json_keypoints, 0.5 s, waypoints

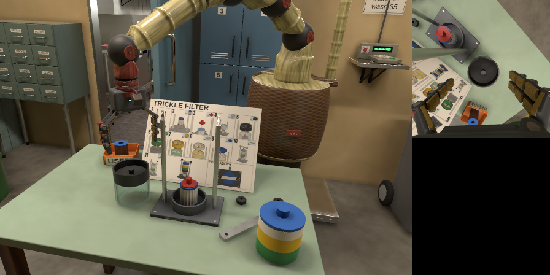R 564 -580 196, -1 1 -100, 60 -80 -1, 132. Camera 1337 -332 572, -92 -3 -40, -5 100 4
{"arm": {"points": [564.5, -581.8, 316.3, 518.0, -519.9, 197.3, 609.3, -640.9, 195.3]}}

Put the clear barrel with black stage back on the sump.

{"arm": {"points": [561.7, -589.9, 219.9, 515.7, -529.4, 100.0, 607.0, -650.5, 99.7]}}
